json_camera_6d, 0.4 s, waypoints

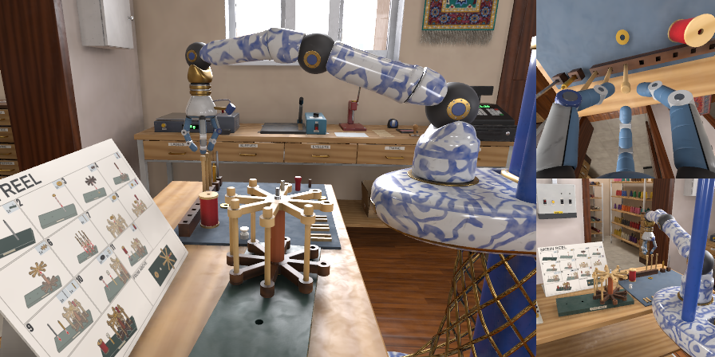R -190 -91 1081, -1 96 29, -73 19 -66, 35, tips 0 -25 147, 22 13 146, -22 13 146. Base. Camera 405, 0 -96 -28
{"arm": {"position": [-0.190, -0.091, 1.081], "rotation": [0.685, 0.218, -0.695, -0.729, 0.186, -0.659], "gripper": 0.035, "thumb": [0.000, -0.025, 0.147], "index": [0.022, 0.013, 0.146], "middle": [-0.022, 0.013, 0.146]}, "base": [0.000, 0.000, 0.000]}

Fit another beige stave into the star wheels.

{"arm": {"position": [-0.192, -0.065, 1.088], "rotation": [0.685, 0.218, -0.695, -0.728, 0.186, -0.659], "gripper": 0.020, "thumb": [0.000, -0.016, 0.147], "index": [0.015, 0.009, 0.146], "middle": [-0.015, 0.009, 0.146]}, "base": [0.000, 0.000, 0.000]}
